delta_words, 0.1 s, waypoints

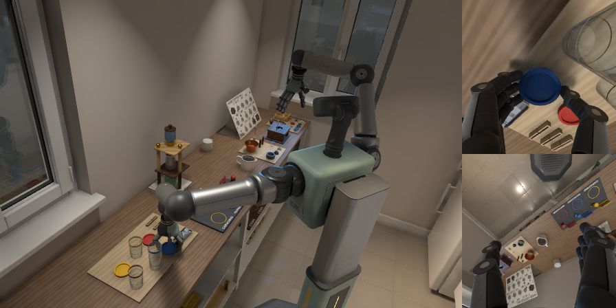R 368 637 1563, 0 100 0, -87 0 -50, 126, tips 0 -75 145, 23 74 147, 0 74 147, -23 74 147. L -180 1149 1058, 2 100 0, -99 2 -16, 66, tips 0 44 145, 23 -35 147, 0 -40 147, -23 -34 147. Base. Camera 1198, 5 52 85, 100 -9 0

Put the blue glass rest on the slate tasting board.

R right 0 tipaway 0 L up 8 away 1 close 15t500493500i500502500m500510499r500502500 B500500500
